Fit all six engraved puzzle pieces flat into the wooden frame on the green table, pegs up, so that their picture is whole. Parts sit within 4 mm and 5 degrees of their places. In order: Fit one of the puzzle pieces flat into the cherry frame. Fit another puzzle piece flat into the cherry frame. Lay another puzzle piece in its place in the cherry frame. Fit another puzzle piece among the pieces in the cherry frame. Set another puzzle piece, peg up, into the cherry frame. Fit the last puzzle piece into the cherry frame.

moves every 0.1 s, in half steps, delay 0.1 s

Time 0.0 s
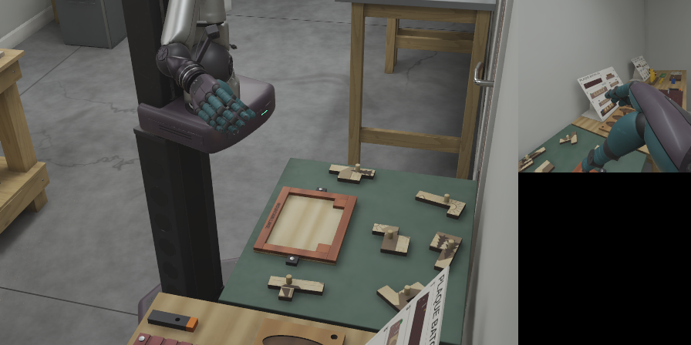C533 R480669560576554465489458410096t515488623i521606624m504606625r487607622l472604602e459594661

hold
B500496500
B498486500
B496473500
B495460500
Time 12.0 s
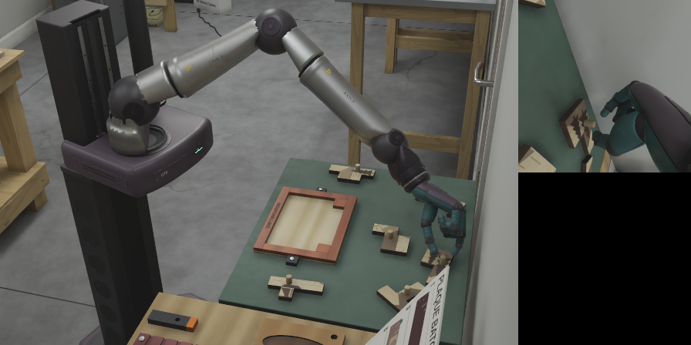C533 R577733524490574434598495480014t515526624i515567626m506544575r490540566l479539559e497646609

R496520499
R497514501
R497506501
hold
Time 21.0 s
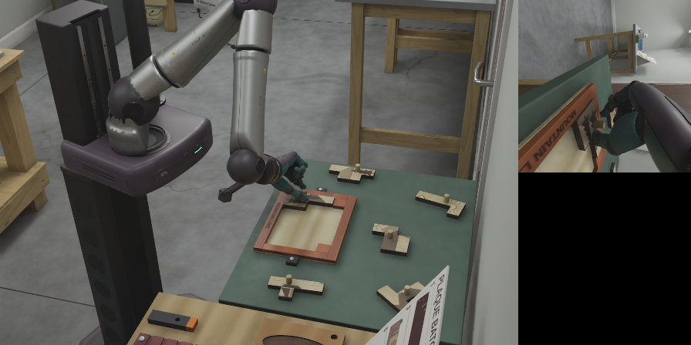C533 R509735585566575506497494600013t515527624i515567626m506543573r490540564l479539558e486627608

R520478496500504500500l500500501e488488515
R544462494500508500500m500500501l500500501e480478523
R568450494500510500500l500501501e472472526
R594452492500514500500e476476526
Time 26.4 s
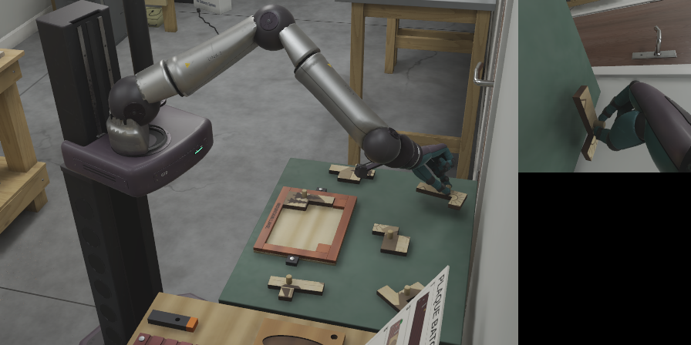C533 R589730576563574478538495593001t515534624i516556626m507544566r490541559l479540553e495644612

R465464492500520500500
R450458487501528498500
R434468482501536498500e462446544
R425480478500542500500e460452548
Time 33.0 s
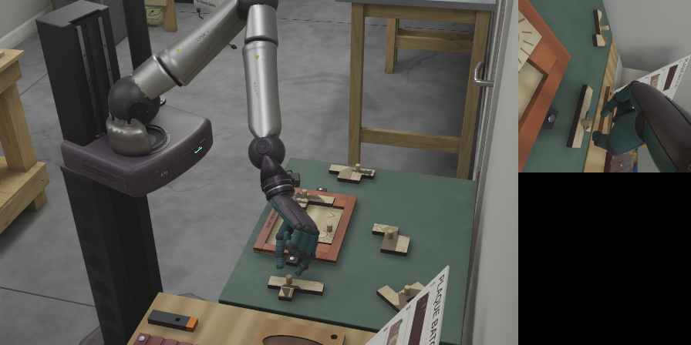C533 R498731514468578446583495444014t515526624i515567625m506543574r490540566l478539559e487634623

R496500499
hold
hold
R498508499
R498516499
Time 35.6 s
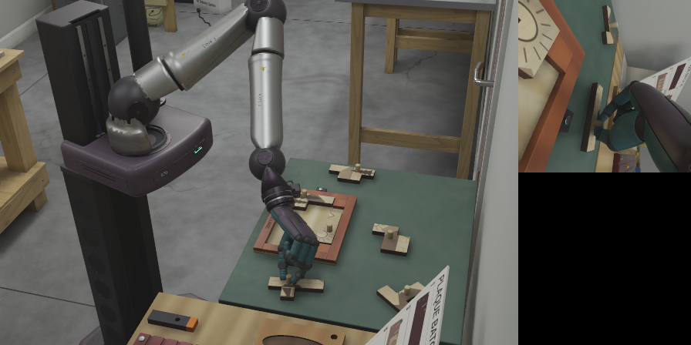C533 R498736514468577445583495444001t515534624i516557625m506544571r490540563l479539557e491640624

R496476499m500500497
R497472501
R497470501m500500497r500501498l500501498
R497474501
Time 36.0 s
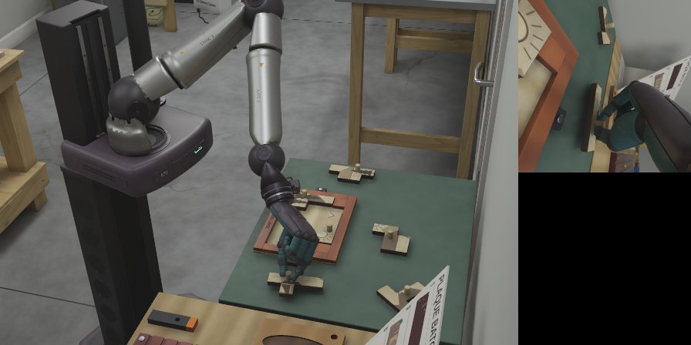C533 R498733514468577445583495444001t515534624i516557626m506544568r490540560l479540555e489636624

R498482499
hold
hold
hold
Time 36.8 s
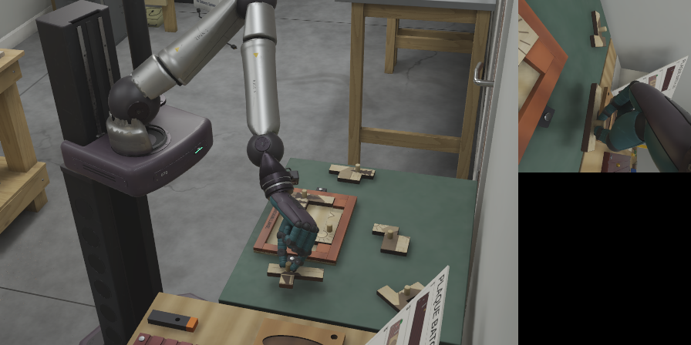C533 R498726516472578443586495450001t515534624i516557626m506544566r490541559l478541553e485630624

R490472541501466498500
R490484547498460499500
R491494552498456499500
R490498554501454498500
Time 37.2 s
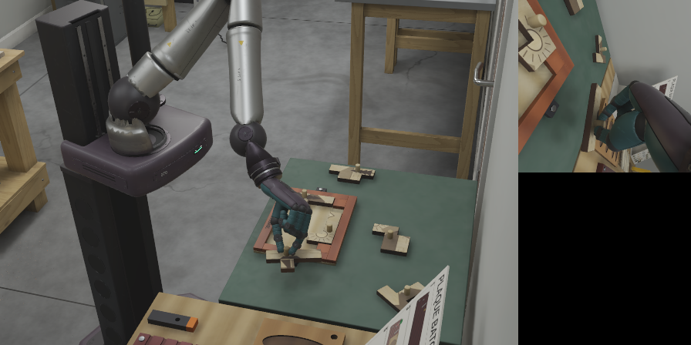C533 R497723523484577438595494469001t515534624i516557626m506544566r490541559l478541553e479623625

R488500553501454498500e486478487
R487500550501454498500e489482483
R487500550501454498500e494488481
R487500550501454498500
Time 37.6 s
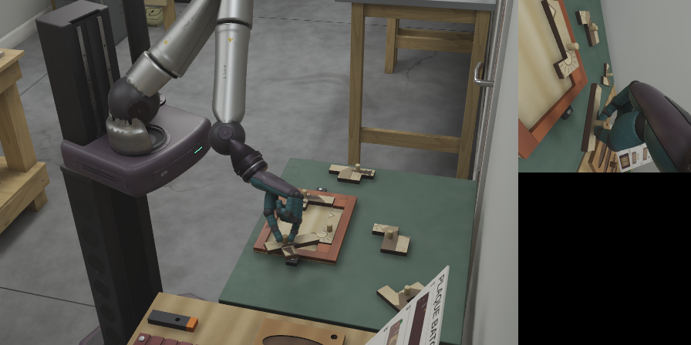C533 R497723532502577436600493496001t515534624i516557626m506544566r490541559l478541553e476620623

R487500550501454498500
R489500549501454498500
R490500547501454498500
R489500549503454499500
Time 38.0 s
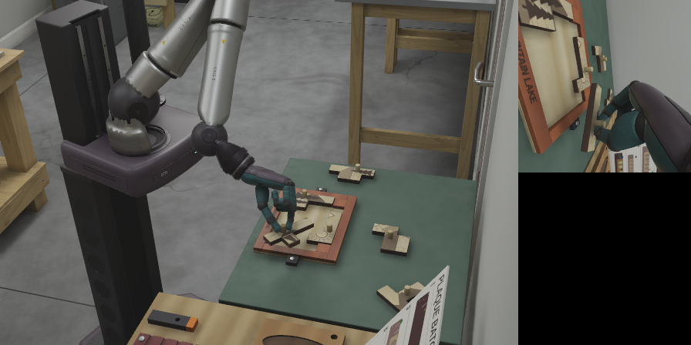C533 R496723543523577440596492527001t515534624i516557626m506544566r490541559l478541553e476618618

R488498549503454499500
R488498549503454499500
R488500547501454498500e513508468
R489502545501454498500e519512470
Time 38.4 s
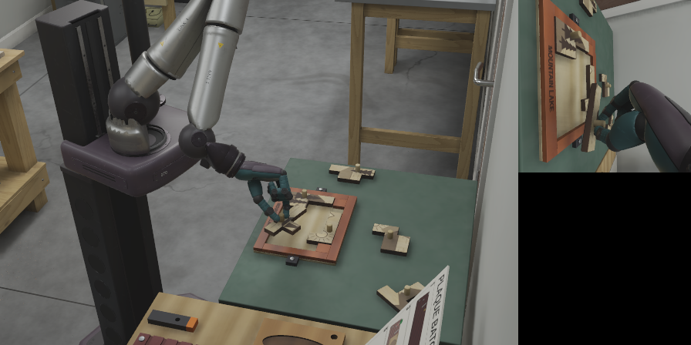C533 R495723552539577449585492552001t515534624i516557626m506544566r490541559l478541553e477617613

R490508543501456498500e526520469
R490516541503458499500e529526465
R492528535503464499500
R493536527502472501500t502506499r500501500
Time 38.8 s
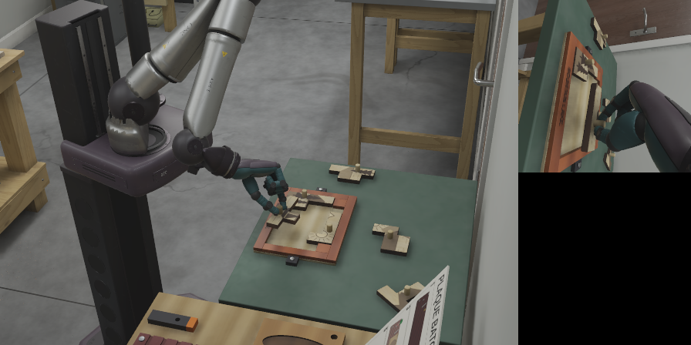C533 R494726558549577459572491569001t515534624i516557626m506544566r490541559l478541553e481621608

R494532517500482500500
R497524509500490500500
hold
hold
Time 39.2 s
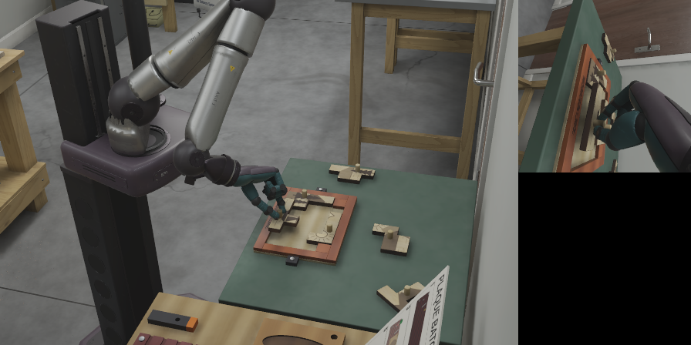C533 R494731561552577463566491575001t516534624i516557626m506544566r490542559l478541553e485626604

hold
R497502497497496501500
R499504497492494504500
R498506499
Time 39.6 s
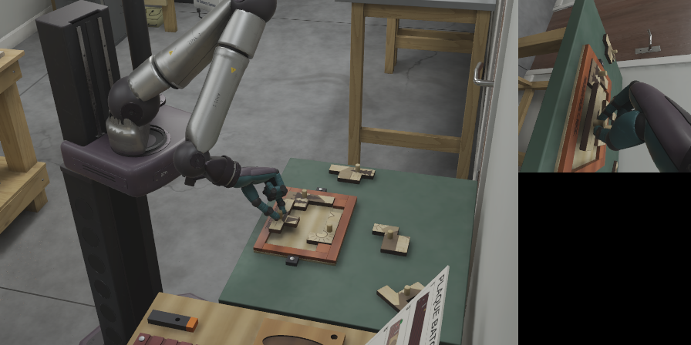C533 R494731561552577463565493576001t516534624i516557626m506544566r490542559l478541553e486627604

R497508501495498502500
R496512501
R496514499
R496514499
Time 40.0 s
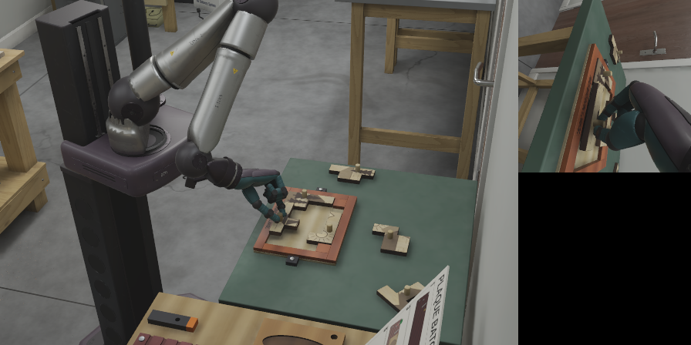C533 R494733561552576462564495577001t516534624i516557626m506544566r490542559l478541553e487628605

R498512499
R496508501
R495504502
hold
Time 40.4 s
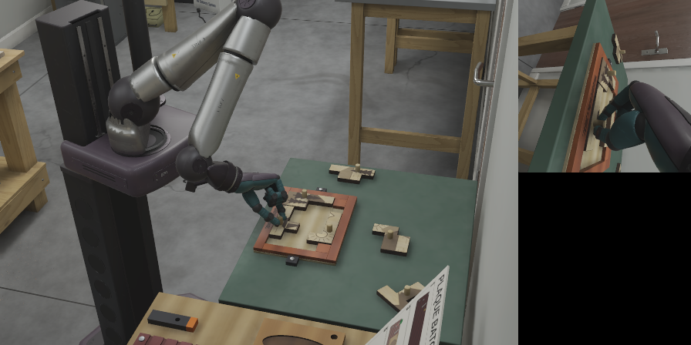C533 R494735561552576462564495577001t516534624i516557626m506544566r490542559l478541553e488630603

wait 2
Rt501504499i501495499
Rt500501500i500498500
Rt500499500i500501500
Rt500497500i499503500
Rt500495500i499505500
Rt500492499i499510499m500499503r500499503l500500502
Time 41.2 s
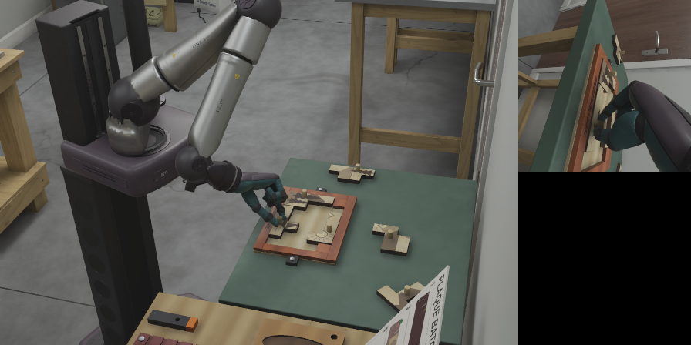C533 R494735561552577462564495577005t515531624i516560626m506544566r490542559l478541553e488630603

Rt500494500i499507500m500500505r500498503l500500503
Rt500497500m500500505r500498504l501498505
R498498499i500501500m500500505r500499503l501498503
R504490493t500501500m500500502l501499503
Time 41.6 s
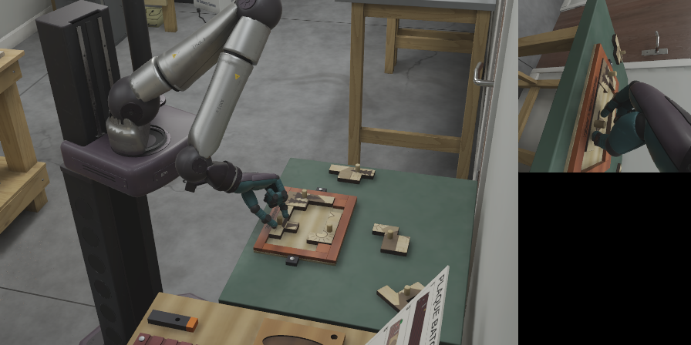C533 R494735561552576462564495577014t515526624i515567626m506543571r490540563l479539558e488630603

R514478484500498500500m500500502r500500502
R533460465501496498500m500501502e482474511
R550448447499494497500r500500502l500500501e480472510
R569450428e488482498
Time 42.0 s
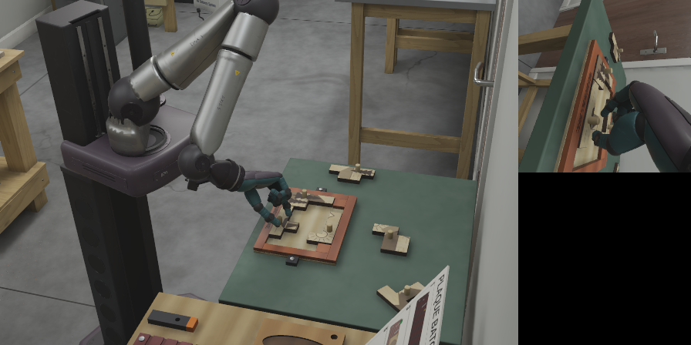C533 R498731558553576463563495578013t515527624i515567625m506543574r490540565l479539559e485627605

R579462417498494499500e500498483
R586478411500494500500e514518467
R589490408498492499500e522532455
R588496410499492497500e526538450
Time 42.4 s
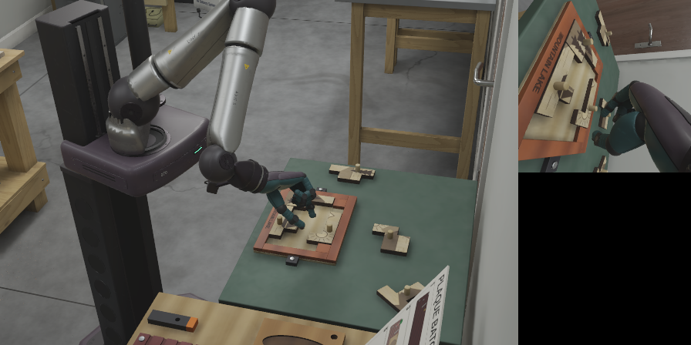C533 R512725543554576464560495580014t515527624i515567625m506544574r490540566l479539560e487628600

R590498410499492497500e525542445
R588498410499494497500e524546443
R588498410499494497500e521548438
R588498410499494497500e518550434
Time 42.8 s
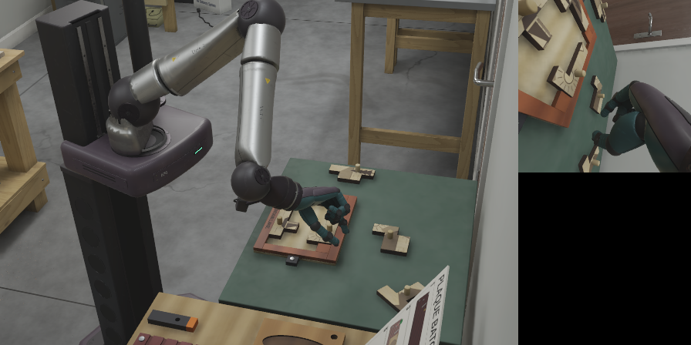C533 R528725527556576466556495583014t515527624i515567625m506544574r490540566l479539560e491636590

R588500410499494497500e514554429
R587506413499494497500e512560428
R581512418499494497500
R568520430499494497500
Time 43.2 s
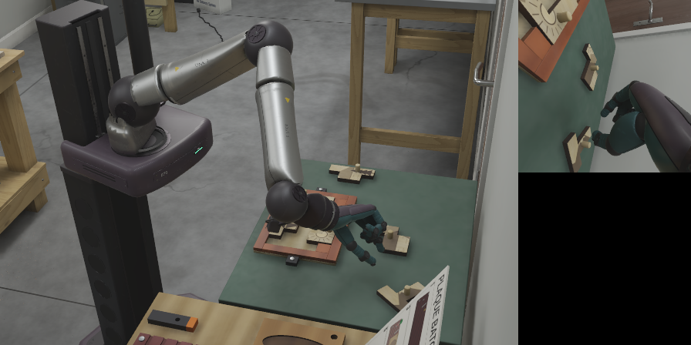C533 R544725512558575468553495585014t515527624i515567625m506544574r490540566l479539560e493646578

R552528446
R531528466499498497500
R514522484
R504512495
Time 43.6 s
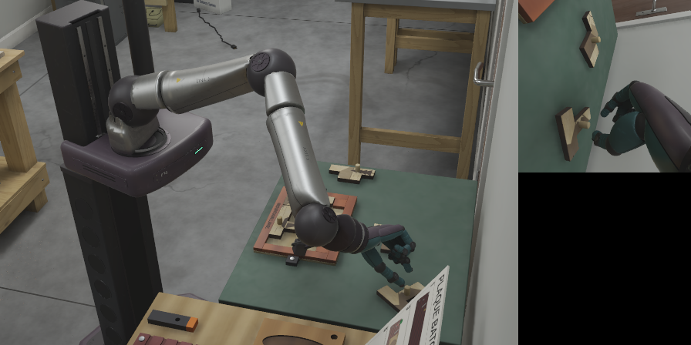C533 R553730503559575470551495586014t515527624i515567625m506544574r490540566l479539560e493653570

hold
R498500499
hold
hold
R498506499
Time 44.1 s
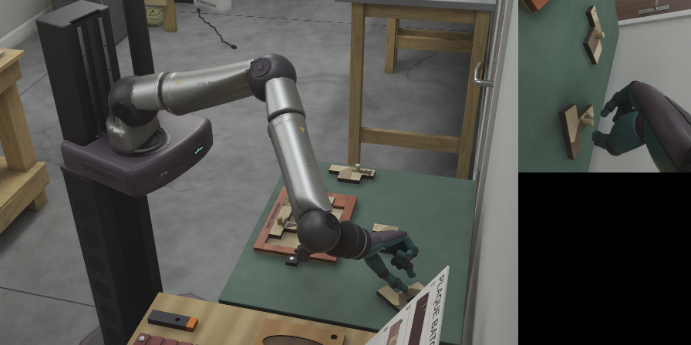C533 R553731502559575469551495586014t515527624i515567625m506544574r490540566l479539560e493654570

R498514499
R498522499
R498522499
R498518499
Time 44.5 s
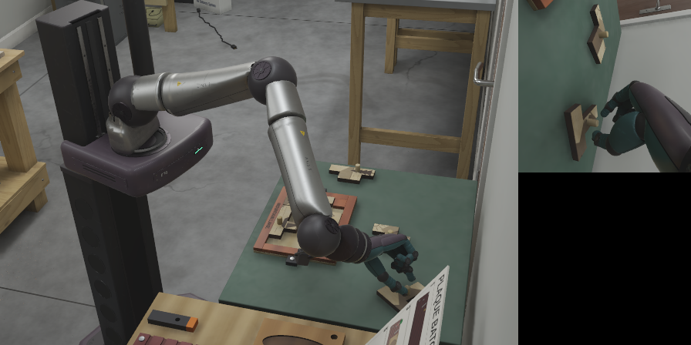C533 R553734502559574469551495586014t515527624i515567625m506544574r490540566l479539560e494656569

R498514499
hold
hold
hold
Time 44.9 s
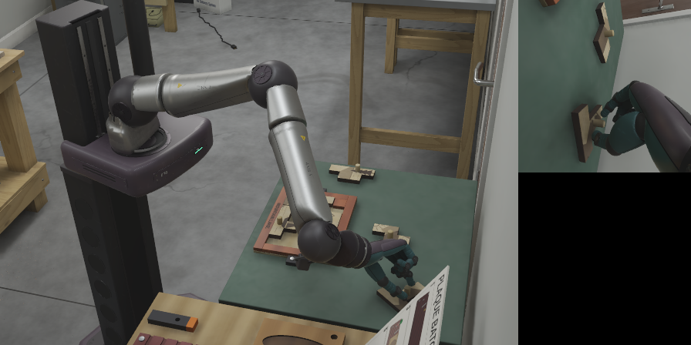C533 R553736502559574469551495586014t515527624i515567625m506544574r490540566l479539560e494657569

hold
Rt500505500i500495500
hold
Ri500495500
Rt500504500i500494500
Rt500504500
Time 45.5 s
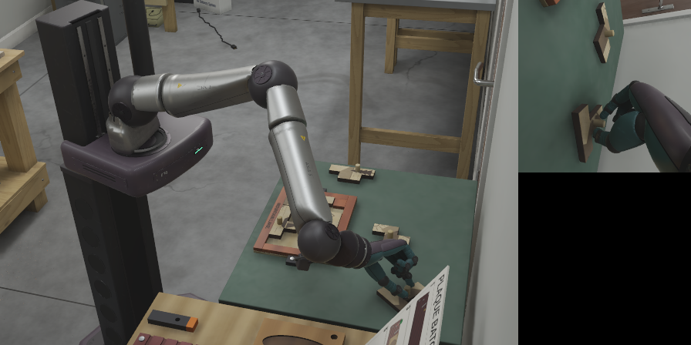C533 R553736502559574469551495586006t515532624i515561626m506544574r490540566l479539560e494657569

Rt500504500i501494500
Rt500504500i501494500
Rt500502499i501496499
Rt500505498i501494497m500500497r500501498l500500498
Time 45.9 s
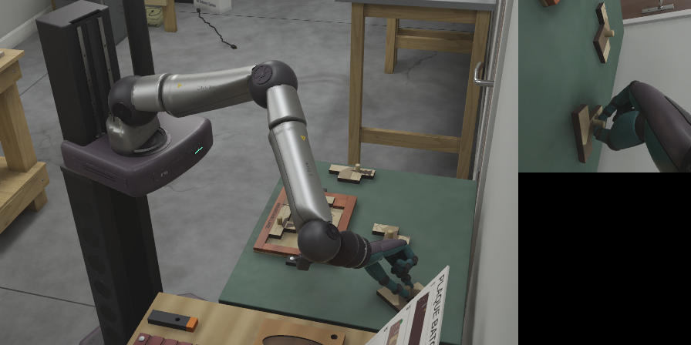C533 R553736502559574469551495586002t515534625i516558627m506544574r490540566l479539560e494657569

Rr500500497
R497496501t501508498i501493498m500500497r500500497l501500497
R497490501m500500497r500500497
R497480501m500500497r500500497l501500497
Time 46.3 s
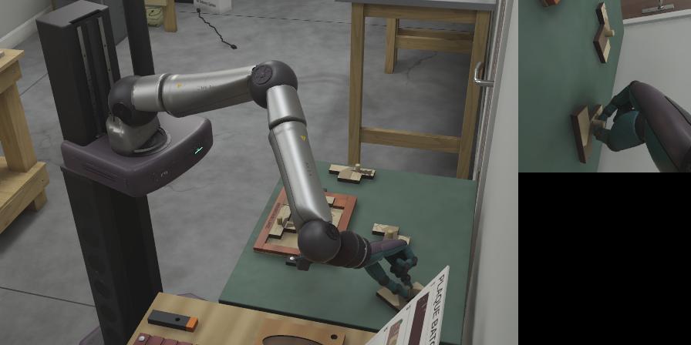C533 R553736502559574469551495586001t515534624i516557626m506544571r490540563l479539557e494657569

R497472501
R498470499m500500497r500501498
R498470499l500501499
R498478499
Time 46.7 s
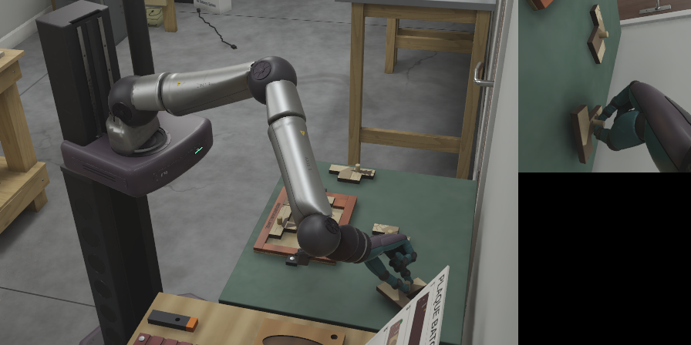C533 R553732502559575469551495586001t515534624i516557626m506544568r490540561l479539555e493654570

R497486501m500500499r499501499l500501499
hold
hold
R498498499
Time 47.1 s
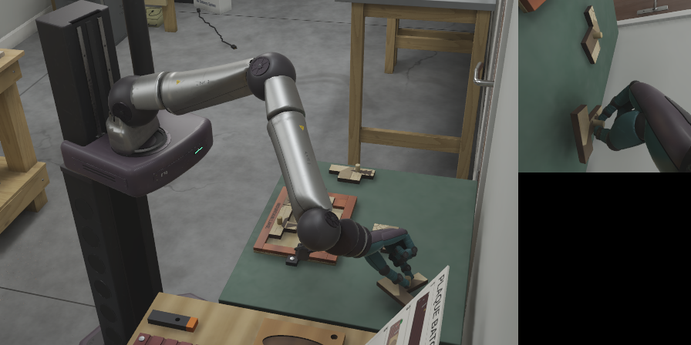C533 R553730502559574469551495586001t515534624i516557626m507544567r490541560l479540554e493653570

hold
R497494501500502500500
R496484507500506500500
R493470514501512498500
R488458523501522498500
R485460533500532500500
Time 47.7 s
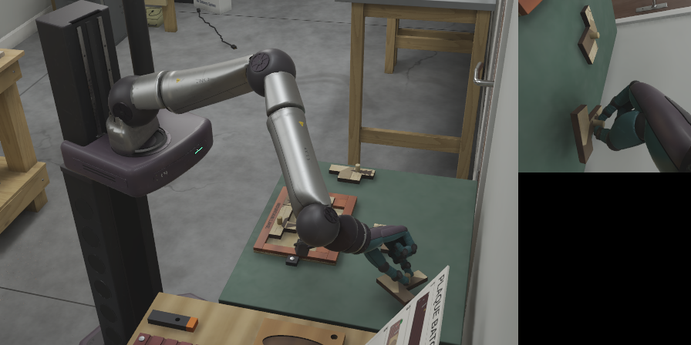C533 R553726504558574466556495583001t515534624i516557626m507544567r490541560l479540554e493648574

R481470542500540500500e502450587
R478486545500544500500
R477494547500546500500
R478498545500546500500
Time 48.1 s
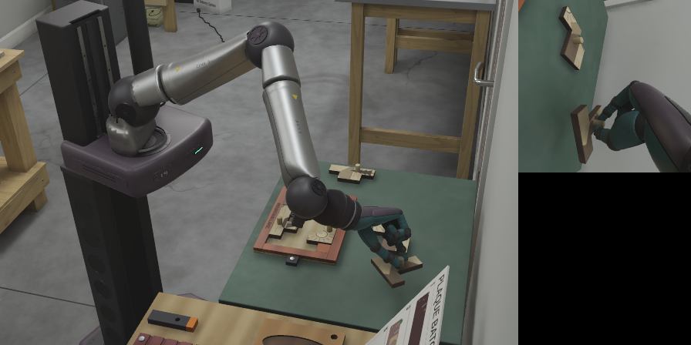C533 R549722511547574453575494566001t515534624i516557626m507544567r490541559l479540554e493640590

R478498545500546500500
R478498545499546502500
R478498545500546500500
R478498545500546500500e482480591
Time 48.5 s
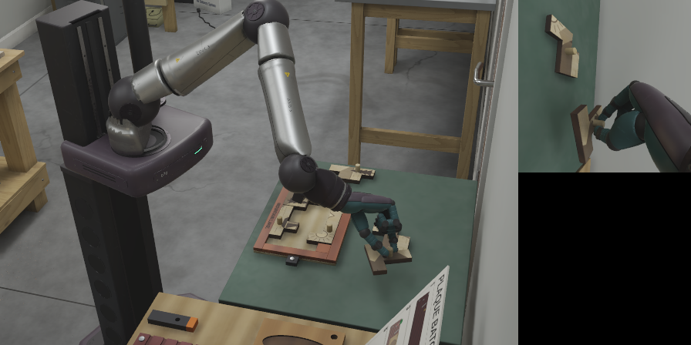C533 R545722518532574442590494543001t515534624i516557626m507544566r490541559l479540554e490633605

R476500545500546500500e482486591
R478498545500546500500e480490590
R478498545500546500500e476494587
R479498543500548500500e473498584
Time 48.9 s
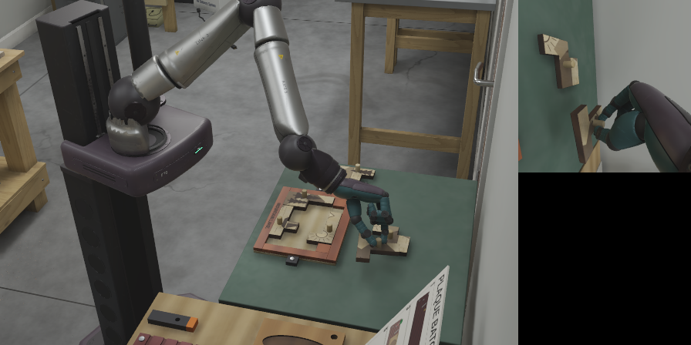C533 R542722525518575436598494520001t515534624i516557626m507544566r490541559l479540554e487631620

R479498543500548500500e472504581
R481498544500546500500e473506578
R479498543500546500500
R479498542500546500500
